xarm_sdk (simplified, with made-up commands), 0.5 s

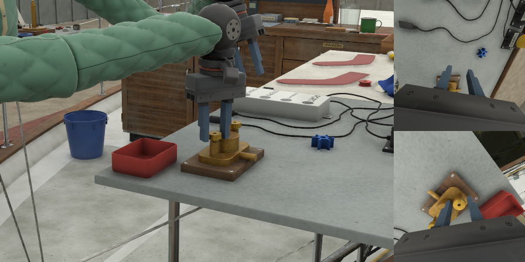R 745 -59 80, 0 0 -100, -65 -76 0, 36. L 752 186 160, 36 -4 -93, 92 -19 36, 36. Camera 1071 -1118 424, -31 90 -29, 94 33 2
right.set_servo_cartesian([744.6, -59.1, 80.2, -179.9, 0.2, -40.8])
right.set_gripper_position(277)
left.set_servo_cartesian([752.3, 186.0, 159.6, 159.1, -1.8, 79.2])
left.set_gripper_position(275)

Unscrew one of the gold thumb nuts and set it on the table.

right.set_servo_cartesian([744.3, -58.9, 79.5, -180.0, 0.1, -52.9])
right.set_gripper_position(145)
